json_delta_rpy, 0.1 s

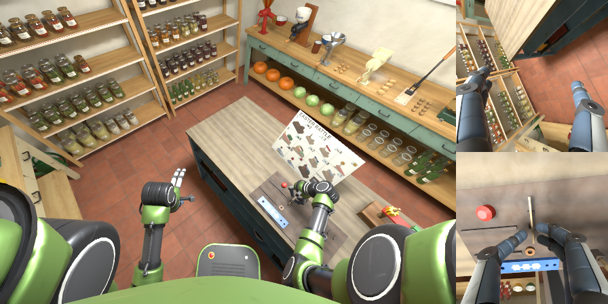R 423 -341 69, 0 0 -100, -73 -68 0, 14, tips 0 -16 146, 12 15 146, -12 15 146. L 370 221 271, 69 0 -72, -72 0 -69, 126, tips 0 75 145, 12 -74 147, -12 -74 147. Base. Camera 101 3 987, 54 3 -84, 6 -100 0

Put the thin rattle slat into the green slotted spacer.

{"right": {"position": {"x": -0.3, "y": -0.3, "z": -4.5}}}
